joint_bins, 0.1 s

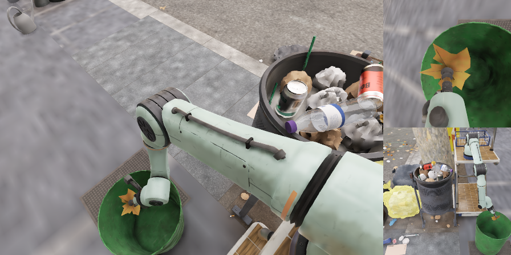R joints -2 103 9 72 136 36 18, 773 163 536, 48 52 -71, 49 -83 -27, 0. Camera 420 77 1368, 44 -34 -83, -69 -72 -7

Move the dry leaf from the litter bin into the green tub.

128 128 128 128 127 128 129 0
